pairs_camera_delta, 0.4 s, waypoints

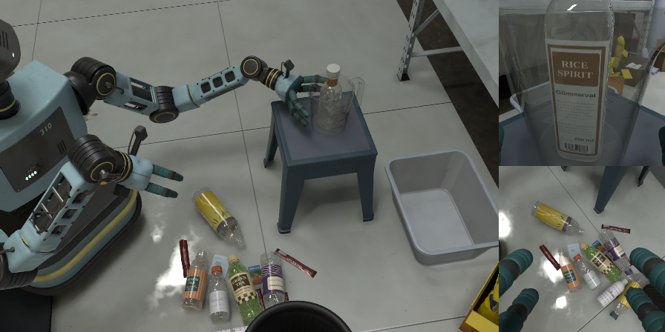R -197 30 1192, 38 19 90, 87 26 -42, 75, tips 19 -46 131, 19 45 132, -19 46 131, -19 -45 131. L 196 -177 1545, 82 48 -30, -57 66 -49, 112, tips 18 74 127, 19 -74 127, -19 -74 127, -19 73 127. Camera 1477, -4 -62 -78

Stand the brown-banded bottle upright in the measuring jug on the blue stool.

R: position x=+0 y=+0 z=+0 grip=+1 thumb thumb_x=+0 thumb_y=+0 thumb_z=+0 index index_x=+0 index_y=+0 index_z=+0 middle middle_x=+0 middle_y=+0 middle_z=+0 ring ring_x=+0 ring_y=+0 ring_z=+0 | L: position x=-63 y=-32 z=+29 rotation rx=-0.1 ry=+0.1 rz=+0.1 grip=-1 thumb thumb_x=+0 thumb_y=+0 thumb_z=+0 index index_x=+0 index_y=+0 index_z=+0 middle middle_x=+0 middle_y=+0 middle_z=+0 ring ring_x=+0 ring_y=+0 ring_z=+0
